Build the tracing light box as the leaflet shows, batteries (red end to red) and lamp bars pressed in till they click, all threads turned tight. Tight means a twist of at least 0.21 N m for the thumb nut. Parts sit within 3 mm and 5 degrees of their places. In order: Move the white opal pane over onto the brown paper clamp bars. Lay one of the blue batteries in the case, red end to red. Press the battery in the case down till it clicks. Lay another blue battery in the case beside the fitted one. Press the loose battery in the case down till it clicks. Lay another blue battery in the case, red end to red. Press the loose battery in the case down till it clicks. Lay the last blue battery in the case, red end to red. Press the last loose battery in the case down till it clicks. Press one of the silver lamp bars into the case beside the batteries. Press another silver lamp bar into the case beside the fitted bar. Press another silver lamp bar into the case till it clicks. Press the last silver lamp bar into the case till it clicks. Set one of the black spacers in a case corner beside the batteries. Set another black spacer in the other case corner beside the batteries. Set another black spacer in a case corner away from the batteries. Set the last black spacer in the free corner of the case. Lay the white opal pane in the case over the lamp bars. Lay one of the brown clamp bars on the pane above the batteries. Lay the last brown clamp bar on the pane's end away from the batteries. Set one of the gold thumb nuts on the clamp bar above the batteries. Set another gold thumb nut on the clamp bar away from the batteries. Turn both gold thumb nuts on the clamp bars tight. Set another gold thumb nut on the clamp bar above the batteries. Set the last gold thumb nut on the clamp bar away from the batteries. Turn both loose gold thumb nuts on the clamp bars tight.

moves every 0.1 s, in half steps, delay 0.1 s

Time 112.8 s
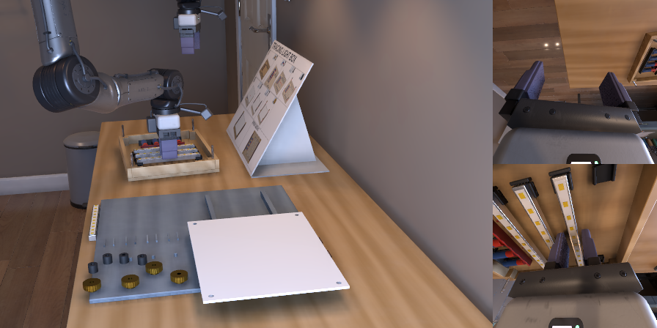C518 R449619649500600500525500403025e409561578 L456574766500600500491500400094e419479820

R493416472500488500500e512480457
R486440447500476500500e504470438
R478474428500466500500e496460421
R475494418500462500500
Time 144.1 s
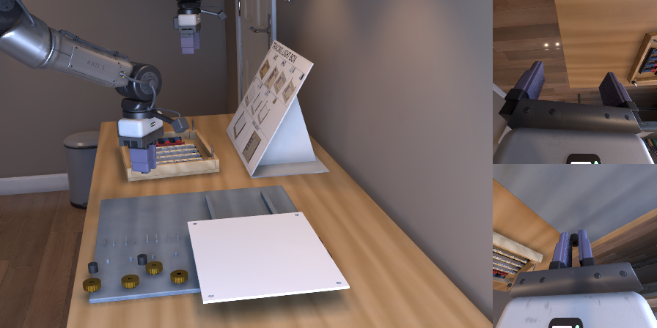C518 R446606583500600500466500406015e394526533 L456574766500600500491500400094e419479820

R511500609
R512500611
R512500611
R512500608
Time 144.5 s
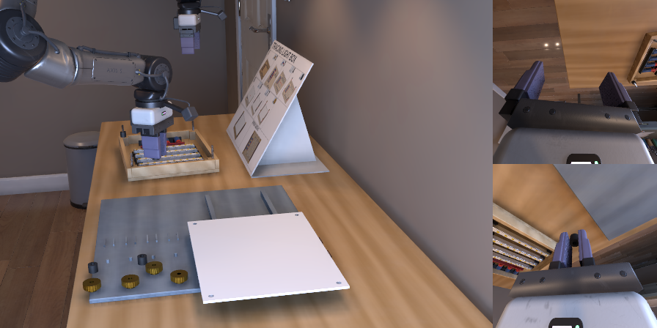C518 R448606606500600500466500406015e399543547 L456574766500600500491500400094e419479820

R511500607e533562576
R512500608e537556581
R513500610e535552585
R511500609e532546592
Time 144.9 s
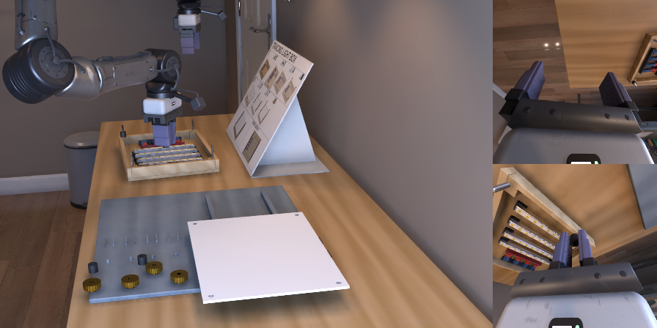C518 R451606629500600500466500406015e406555564 L456574766500600500491500400094e419479820

R511500609e531540593
R512500608e532534595
R512500608e531528596
R511500609e529522597
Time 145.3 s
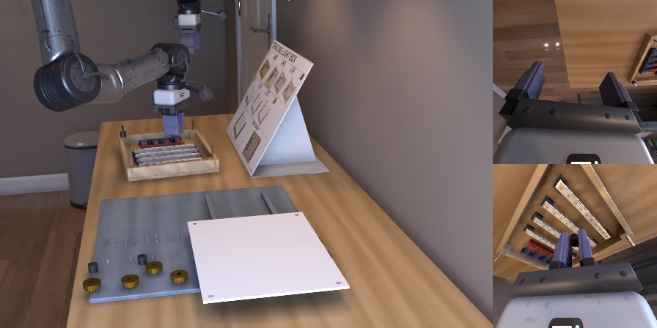C518 R454607652500600500466499406015e413562585 L456574766500600500491500400094e419480820

R511500609e527516598
R512500608e527510598
R512498608e527504598
R512498608e526498600
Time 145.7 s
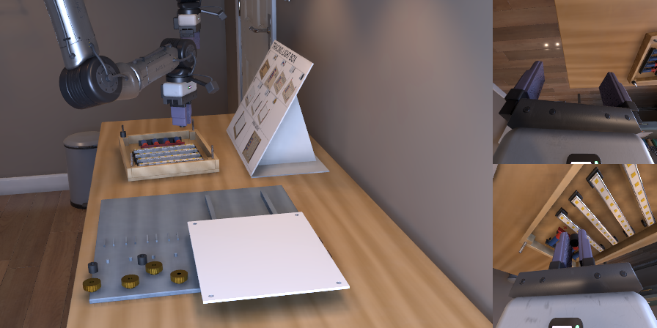C518 R457607675500600499466499406015e419565606 L456574766500600500491500400094e419480820

R511500607e523492599
R510502602e521486593
R509504582
R507506556
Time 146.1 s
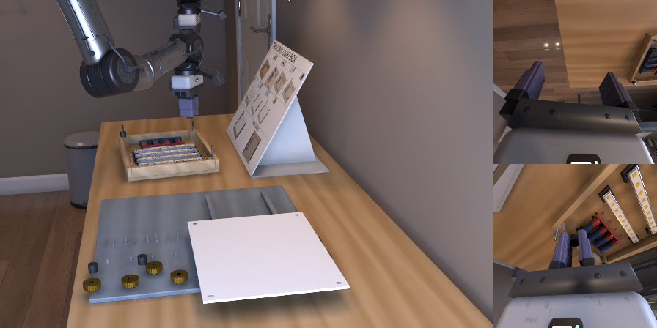C518 R459607695500600499466499406015e423563622 L456574766500600500491500400094e419480820

R503506526
hold
hold
R500500500
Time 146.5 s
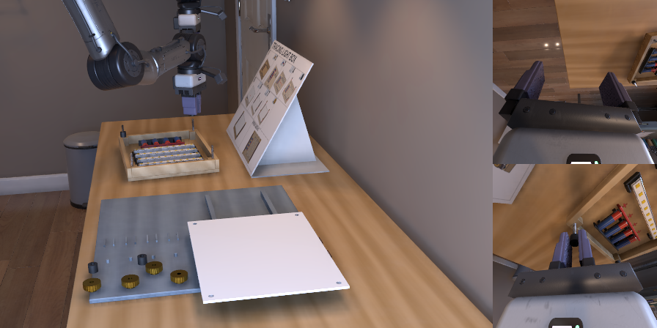C518 R460608702500600500466500406015e424561629 L456574766500600500491500400094e419480820

hold
R500500500
hold
hold
hold
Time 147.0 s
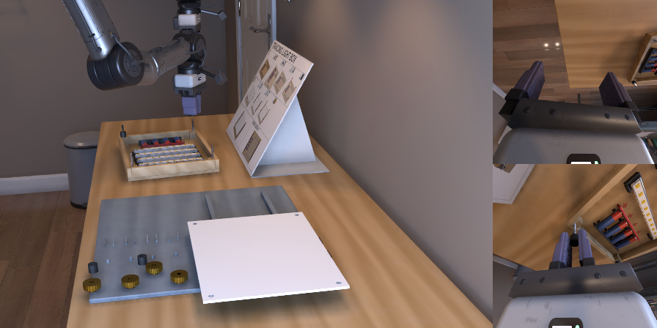C518 R460608702500600500466500406015e424561629 L456574766500600500491500400094e419479820

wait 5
R498510501
R498522501
R498532501
R498538501
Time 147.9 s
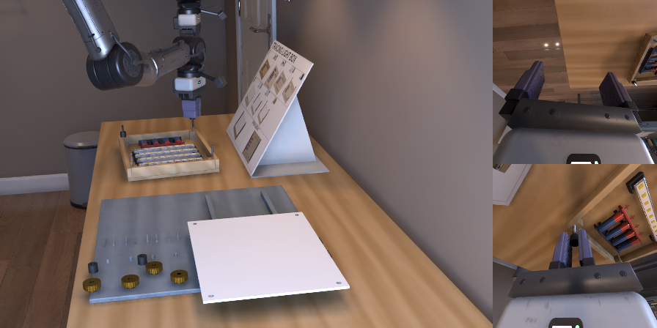C518 R460612703500600500466500406015e424561629 L456574766500600500491500400094e419479820

R498538501e510498497
R500532500502500499512e522494493
R502520499e518494493
hold
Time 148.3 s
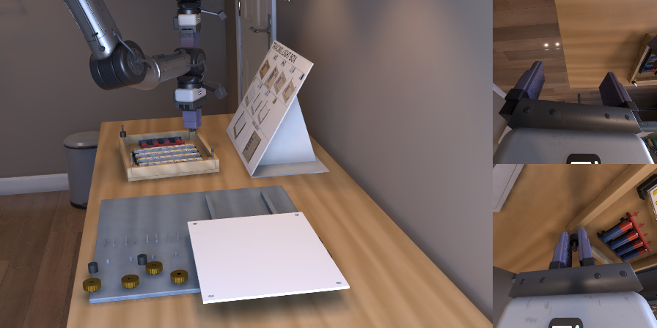C518 R460618703500600500466500406020e427561629 L456574766500600500491500400094e419479820

hold
hold
hold
R500476500
R499454493
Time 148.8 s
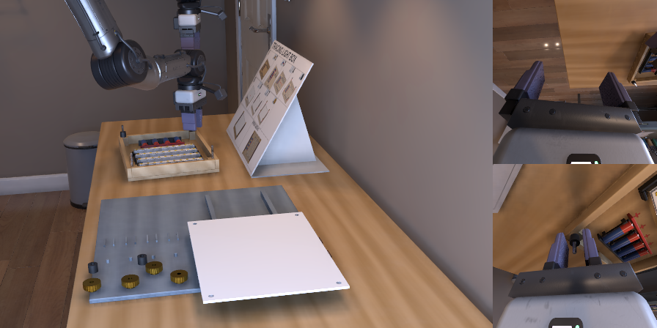C518 R459618703500600500466500406027e427561629 L456574766500600500491500400094e419479820

R500444464
R498448433498502501500
R498468404
R497490390500502500500e487510398
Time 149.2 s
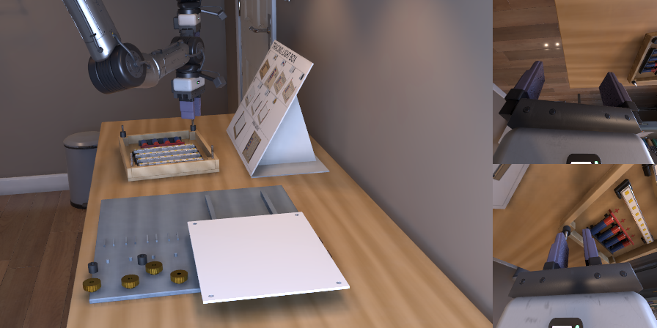C518 R459607693500600500465500406027e425563616 L456574766500600500491500400094e419479820

R497500384500502500500e484504390
R496502383e481498393
R496502386498502501500e476492396
R497502384498504501500e474486398
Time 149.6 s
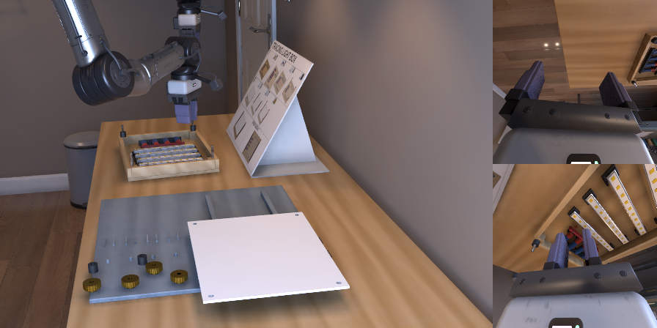C518 R458606669500600500464500407027e421563593 L456574766500600500491500400094e419479820

R497500384e473480399
R497500384500502500500e471474400
R497500387500502500500e471468403
R498500386e471462406
